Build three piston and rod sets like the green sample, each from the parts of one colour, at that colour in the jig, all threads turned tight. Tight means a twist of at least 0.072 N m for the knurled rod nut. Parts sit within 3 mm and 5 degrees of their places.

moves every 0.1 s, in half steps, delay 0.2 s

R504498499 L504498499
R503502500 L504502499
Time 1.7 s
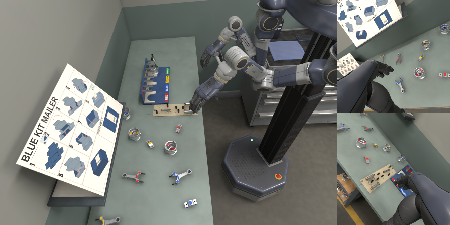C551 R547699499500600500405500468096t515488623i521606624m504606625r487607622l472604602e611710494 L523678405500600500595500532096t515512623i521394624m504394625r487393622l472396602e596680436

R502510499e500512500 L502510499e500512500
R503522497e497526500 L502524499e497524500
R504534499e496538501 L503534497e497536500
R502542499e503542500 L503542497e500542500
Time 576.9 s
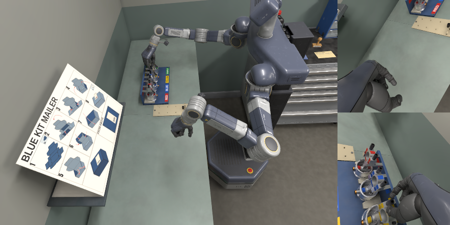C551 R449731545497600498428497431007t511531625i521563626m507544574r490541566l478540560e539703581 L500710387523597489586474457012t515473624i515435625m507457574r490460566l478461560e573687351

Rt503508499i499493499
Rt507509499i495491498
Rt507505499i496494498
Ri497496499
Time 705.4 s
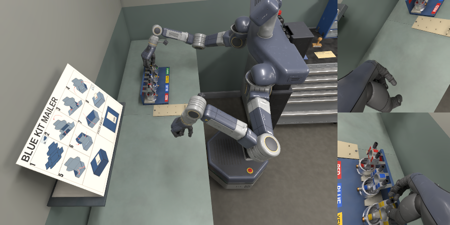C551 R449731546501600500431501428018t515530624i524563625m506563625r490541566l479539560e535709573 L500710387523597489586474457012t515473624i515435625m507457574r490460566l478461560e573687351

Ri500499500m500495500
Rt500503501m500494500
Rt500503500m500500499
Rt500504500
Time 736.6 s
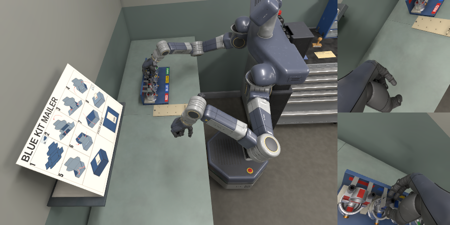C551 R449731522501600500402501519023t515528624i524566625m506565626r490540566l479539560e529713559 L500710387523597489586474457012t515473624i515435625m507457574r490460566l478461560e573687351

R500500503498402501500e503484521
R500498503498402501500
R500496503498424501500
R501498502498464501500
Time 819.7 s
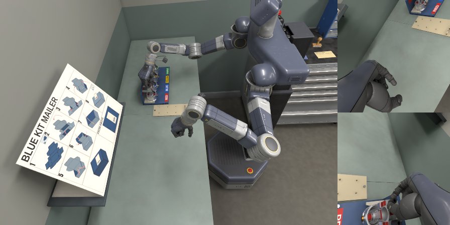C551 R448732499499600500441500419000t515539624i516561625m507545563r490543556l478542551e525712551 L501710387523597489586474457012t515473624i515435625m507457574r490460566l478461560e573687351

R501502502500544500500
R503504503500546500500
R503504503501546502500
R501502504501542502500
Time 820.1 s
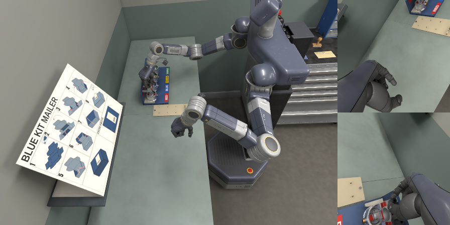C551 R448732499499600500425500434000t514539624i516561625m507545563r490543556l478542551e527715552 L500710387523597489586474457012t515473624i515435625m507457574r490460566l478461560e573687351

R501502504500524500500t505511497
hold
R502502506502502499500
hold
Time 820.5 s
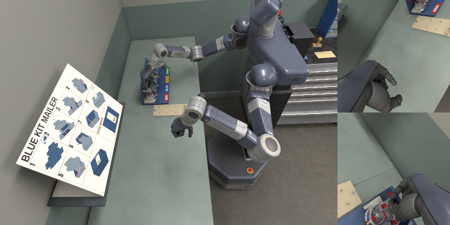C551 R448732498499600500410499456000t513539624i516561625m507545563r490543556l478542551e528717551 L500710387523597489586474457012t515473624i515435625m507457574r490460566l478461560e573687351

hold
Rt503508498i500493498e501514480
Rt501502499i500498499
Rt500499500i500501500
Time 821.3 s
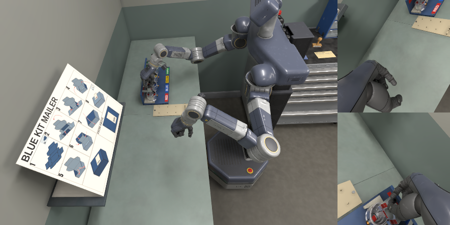C551 R448732498499600501410500457001t514538624i516563625m507545563r490543556l478542551e528719548 L500710387523597489586474457012t515473624i515435625m507457574r490460566l478461560e573687351

R501498502500498500500t498497500
R501496502500492500500t498495500i500501500
R500494503500484500500
R498492501497478500500
R498494501497474500500t501496500m500499504r500498504l500498503
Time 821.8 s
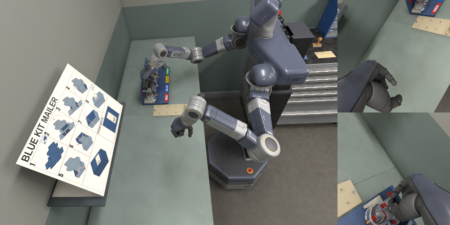C551 R448732499500600501411500455003t513536624i516564625m507545563r490543556l478542551e528718548 L500710387523597489586474457012t515473624i515435625m507457574r490460566l478461560e573687351

R498496501500470500500i500498500m500500506
R497496503500470500500t502497500i499498500m499500506r500498507l501498506
R498498501497480500500i499499500m499500503r500499505l500500504
Rt501499501m500500502r500500504l500500502
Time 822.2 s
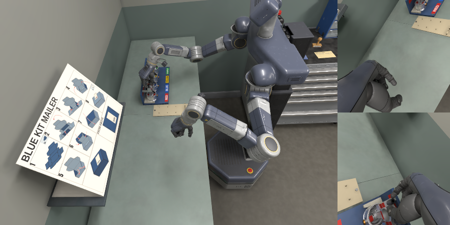C551 R447732499500600500419500441007t513532624i516565625m507544565r490542557l478541552e527716549 L500710387523597489586474457012t515473624i515435625m507457574r490460566l478461560e573687351

Rm500500502r500500502l500500502
R503498500500500500500m500500502r500500502
Rm500500502r500500502
R503494503t500499500i500501500m500500502l501500501
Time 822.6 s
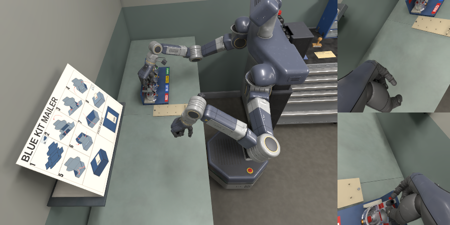C551 R447731499500600499427500432009t515530624i515564625m507544570r490541564l478540557e526715548 L500710387523597489586474457012t515473624i515435625m507457574r490460566l478461560e573687351

R504476510m500500502r500500501l501500501
R504460520m500500502
R504472547502500499500l500499501
R505498567
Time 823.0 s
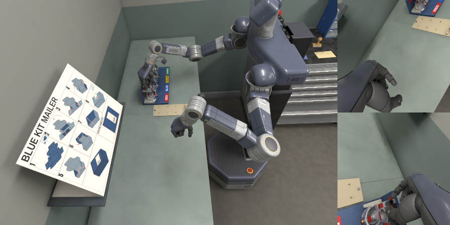C551 R447729499500600500427500431010t515529625i515565625m506544573r490541566l479540559e525714549 L500710387523597489586474457012t515473624i515435625m507457574r490460566l478461560e573687351

R504522550500500500500
R503536519
R501526502
hold
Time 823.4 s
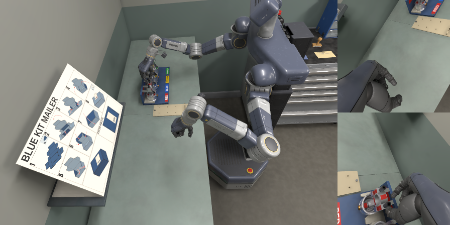C551 R447728509501600500427500432011t515529625i515565625m507544574r490540566l479539559e527714553 L500710387523597489586474457012t515473624i515435625m507457574r490460566l478461560e573687351

hold
R504498502
Rt500505500i500496500
Rt500506500i500495500
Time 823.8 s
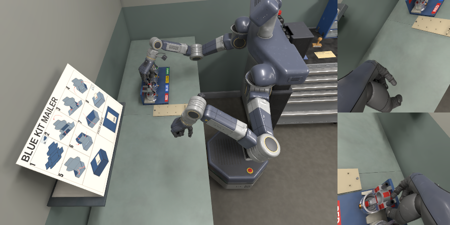C551 R447731509501600500427501431011t515529625i515565625m507544574r490540566l479539559e528716553 L500710387523597489586474457012t515473624i515435625m507457574r490460566l478461560e573687351

Rt500506500
Rt500506500i500495500
Rt501501500i501495500
Ri500497500
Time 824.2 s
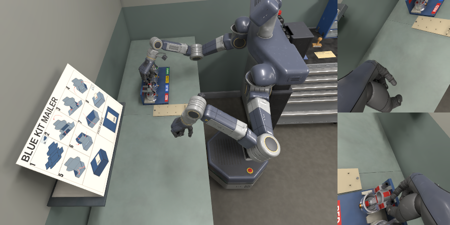C551 R447731509501600500427501431004t515534625i515561625m507544574r490540566l479539559e528716553 L500710387523597489586474457012t515473624i515435625m507457574r490460566l478461560e573687351

Rt501506498i501496498
Rt501512496i501493497m500500498r500500497l501501498
Rt501515495i502490496m500500497
Rt501513496r500500497l501501497
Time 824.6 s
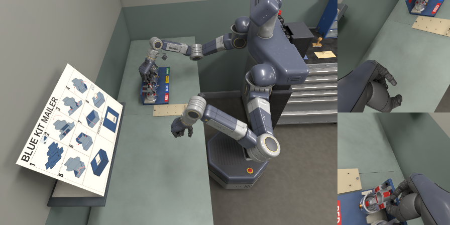C551 R447731509501600500427501431002t515534625i516559625m507544574r490540566l479539559e528716553 L500710387523597489586474457012t515473624i515435625m507457574r490460566l478461560e573687351

Ri502489496m500500497r500500497
Rm500500497r500500497l500500498
Rm500500497r500500497l500500498
hold
Rm500500497r500501497l500501498
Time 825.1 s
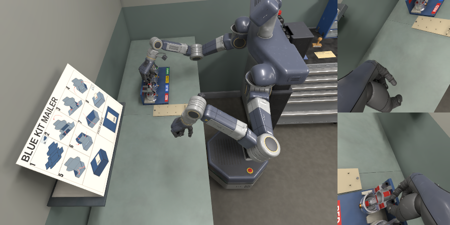C551 R447731509501600500427501431001t515536624i516559625m507544570r490540561l479540556e528716553 L500710387523597489586474457012t515473624i515435625m507457574r490460566l478461560e573687351

hold
hold
Rm500500497r500501498l500501498
hold
hold
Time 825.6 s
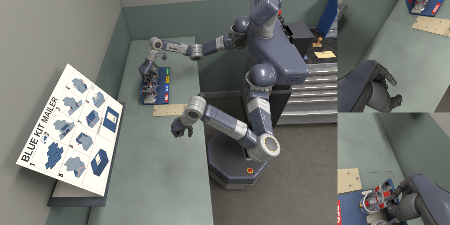C551 R447731509501600500427501431001t515536624i516559625m507544566r490541558l479541553e528716553 L500710387523597489586474457012t515473624i515435625m507457574r490460566l478461560e573687351

Rm500501499r499501499l500500499
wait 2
Rt501506498i501495498m500499501r500499501l500500501
Rt500496500i500504500m500499503r501499502l500500502
Rt498495500i501504500r501499503l501499503
Rt495497500i505503500m500500503r500500503
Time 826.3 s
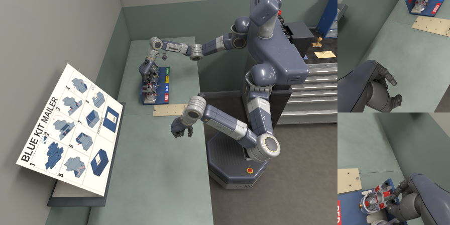C551 R447731509500600500427501431001t515535624i516559625m507544564r490542557l478542552e528716553 L500710387523597489586474457012t515473624i515435625m507457574r490460566l478461560e573687351

Rt491502500i509499500m500500502
Rt490505500i510495500m500500502r500500502l500500501
Rt493507500i506494500m500500502l500500501
Rt500508500i500492499l500500501
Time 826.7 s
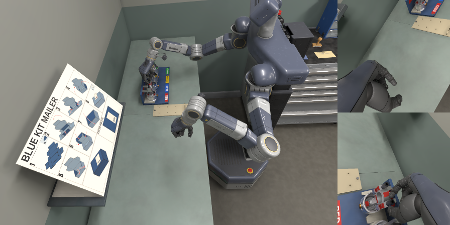C551 R447731509500600500427501431005t508533624i523562625m507544567r490542560l479541554e528716553 L500710387523597489586474457012t515473624i515435625m507457574r490460566l478461560e573687351

Rt507511499i496490498r500500501
Rt510512498i494488496m500500501l500500501
Rt511507499i496493498
hold
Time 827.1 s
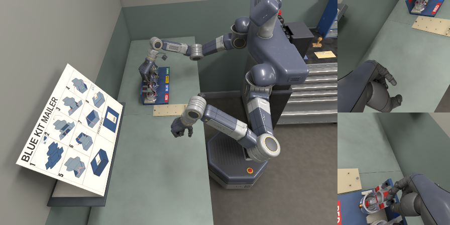C551 R447731509500600500427501431000t506540625i525554625m507544569r490541561l478541555e528716553 L500710387523597489586474457012t515473624i515435625m507457574r490460566l478461560e573687351

Rt511507498i497493497r500499501
Rt511508497
Rt511509497i496492496m500500501
Rt512510497
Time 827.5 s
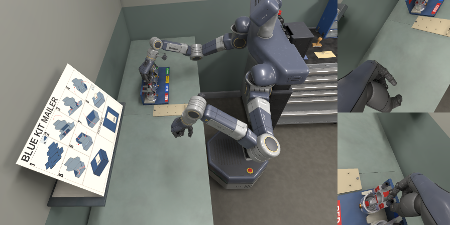C551 R447731509501600500427501431000t507539625i523555625m507544569r490541562l478541556e528716553 L500710387523597489586474457012t515473624i515435625m507457574r490460566l478461560e573687351

Rt512511496i496491496l501500501
hold
hold
Rt507497500i499503500
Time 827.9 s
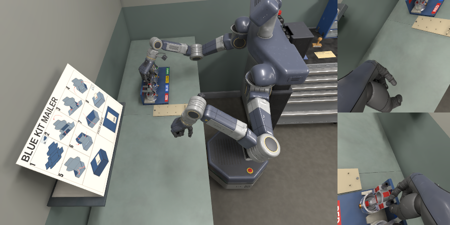C551 R447731509500600500427501431000t508538624i518557625m507544570r490540563l479541556e528716553 L500710387524597489586474457012t515473624i515435625m507457574r490460566l478461560e573687351

Rt505494500i499506500
Rt504493500i499506500
Rt499496500i503504500
Rt493500500i508500500
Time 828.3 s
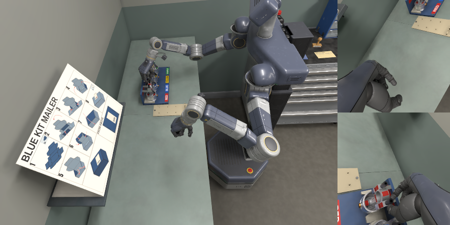C551 R447731510500600500427501432004t514534624i516560625m507544570r490540563l479541557e528716553 L500710387523597489586474457012t515473624i515435625m507457574r490460566l478461560e573687351

Rt489504500i511496500
Rt490507500i509494500
Rt496508500i503493499
Rt504510499i497491498
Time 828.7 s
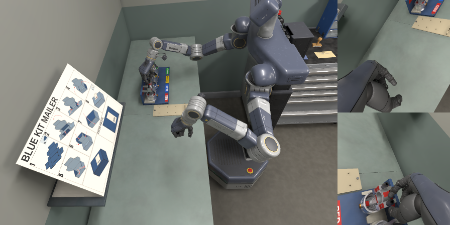C551 R447731509501600500427501431004t506533624i525560625m507544570r490540563l479541557e528716553 L500710387523597489586474457012t515473624i515435625m507457574r490460566l478461560e573687351

Rt510512499i495489497
Rt512507500i496492498
hold
Rt510506499
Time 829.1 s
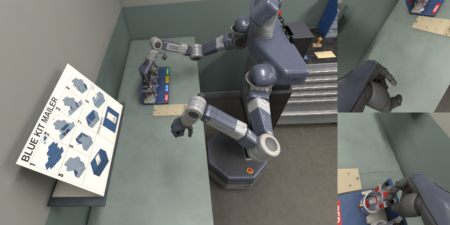C551 R447731509500600500427501431000t506541624i525554625m507544570r490540563l479541557e528716553 L500710387523597489586474457012t515473624i515435625m507457574r490460566l478461560e573687351

Rt510507498i497493497
Ri496492497
Ri496492496
Rt511508497
hold
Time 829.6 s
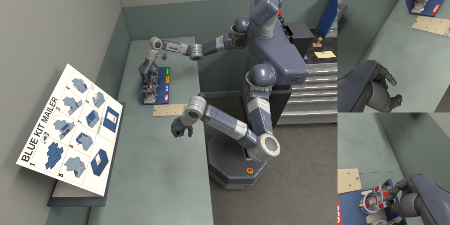C551 R447731509500600500427501431000t507539624i523555625m507544570r490540563l479541557e528716553 L500710387523597489586474457012t515473624i515435625m507457574r490460566l478461560e573687351

Rt511510497i498492497
Rt509511497i499491496
Rt506505499i500496498
Rt502497500i501503499
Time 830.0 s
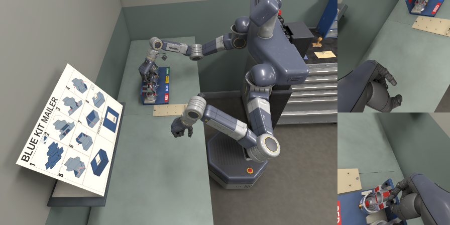C551 R447731509500600500427501431000t508539624i521556625m507544570r491540563l479541557e528716553 L500710387524597489586474457012t515473624i515435625m507457574r490460566l478461560e573687351

Rt501494501i502506500
Rt502494501i501505501
Rt503496501i498504501
Rt505497500i496502500
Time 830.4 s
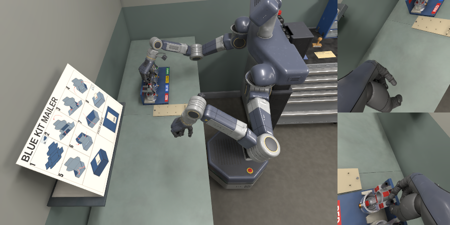C551 R447731509501600500427501431000t508537624i521558624m507544570r491540563l479541557e528716553 L500710387523597489586474457012t515473624i515435625m507457574r490460566l478461560e573687351

Rt505498500i495501500
Rt499500500i501500500
Rt500499500i499500500m500500502r500500502l500499501
Rt502499500i497500500m499499504l500499503
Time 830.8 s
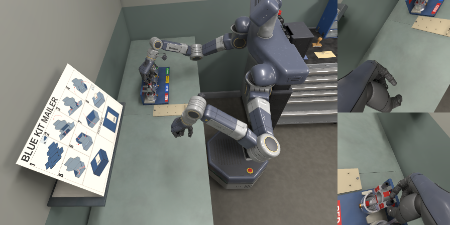C551 R447731509501600500427501431007t513532624i518563625m507544570r491540563l479541557e528716553 L500710387523597489586474457012t515473624i515435625m507457574r490460566l478461560e573687351

Rt503503500i496502500r500500503l500499503
Rt502506500i498497500
hold
Rt500501500i500496500
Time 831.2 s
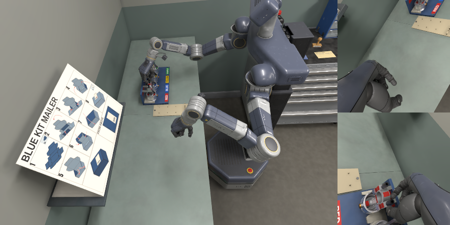C551 R447731509500600500427501431006t514532625i515564625m506543574r491540565l479539560e528716553 L500710387523597489586474457012t515473624i515435625m507457574r490460566l478461560e573687351

Ri501496500
Ri501495500
Rt501505498i500498499
Rt502511497i501494498m500500498r500500498l500500498
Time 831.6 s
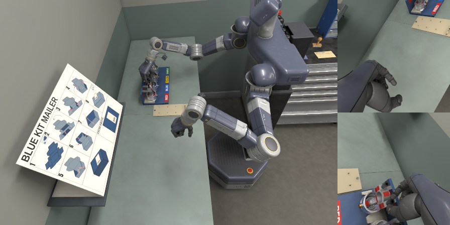C551 R447731509500600500427501431003t514534625i516560626m506543574r491540566l479539560e528716553 L500710387523597489586474457012t515473624i515435625m507457574r490460566l478461560e573687351

Rt502516495i501490496m500500497r500500497
Ri502489496l501500497
Rm500500497r500500497
Rm500500497r499500497l501501497
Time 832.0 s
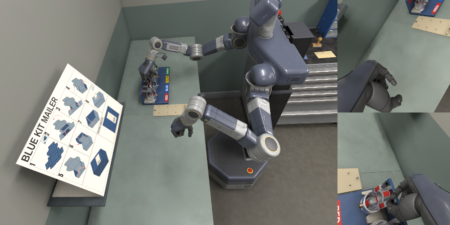C551 R447731510501600500427501431000t515536624i516559625m506543572r491540564l479539558e528716553 L500710387523597489586474457012t515473624i515435625m507457574r490460566l478461560e573687351

Rm500500497
Rm500500497r500500497l500500498
Rm500500497l500500498
Rm500500497r500501497l500500498
hold
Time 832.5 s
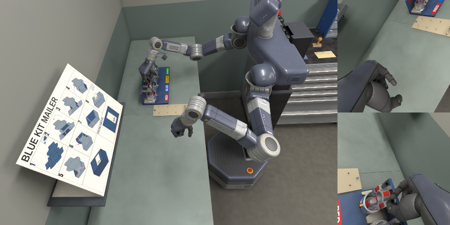C551 R447731510500600500427501432000t515536624i516559625m506544568r490540560l479540555e528716553 L500710387523597489586474457012t515473624i515435625m507457574r490460566l478461560e573687351

Ri501489496m500500497l500501498
hold
Rm500501498r500501499
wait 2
Rm500501499r499501499l500501499
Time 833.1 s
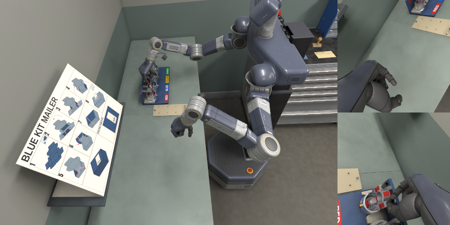C551 R447731509500600500427501431001t515536624i516559625m506544563r490542557l478541552e528716553 L500710387523597489586474457012t515473624i515435625m507457574r490460566l478461560e573687351

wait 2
Rt501510497i501490497m500500501r500500501l500499501
Rt500498500i500502500m500499502r500499502l500499502
Rt499495500i500505500m500499503r500499503
Rt496496500i504504500m500500503l501500502
Rt492500500i508501500m500500503r500500502l501500502
Rt490504500i510496500r500500502
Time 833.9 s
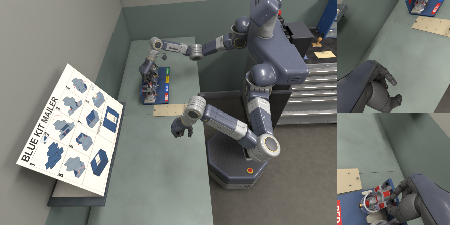C551 R447731509500600500427501431005t514533624i516562625m506544565r490541558l478541553e528716553 L500710387523597489586474457012t515473624i515435625m507457574r490460566l478461560e573687351

Rt491506500i508495500m500500502
Rt498508499i502493499l500500501
Rt506511499i497490498r500500501
Rt511513498i494487496m500500501
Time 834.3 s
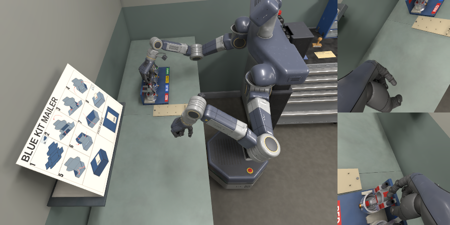C551 R447731509500600500427501431001t503536625i527559625m506545568r490541560l478541555e528716553 L500710387523597489586474457012t515473624i515435625m507457574r490460566l478461560e573687351

Rt512508499i496491497
Rr500500501l501499501
Ri497492497
Rt511509497i496491496
